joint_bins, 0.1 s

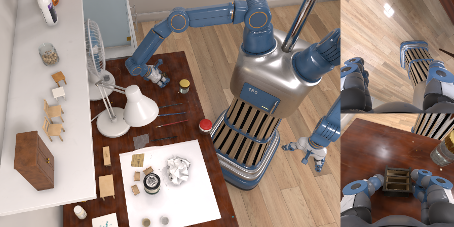R joints 59 75 16 54 -40 85 -89, 266 -503 32, -60 34 -72, 49 87 0, 47, tips 0 -35 116, 15 34 117, -15 35 117. L joints -5 34 -23 119 -16 25 90, 405 271 211, 0 0 -100, 0 -100 0, 115, tips 0 72 116, 15 -71 117, -15 -71 117. Torso joints 265. Camera 1139 86 1292, -47 -28 -84, -55 83 3

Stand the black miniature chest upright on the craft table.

128 128 128 128 128 128 128 66 128 128 128 128 128 128 128 128 128 128 128 128 128 128 128 128 255 128 128 128 128 128 128 128 128 128 128
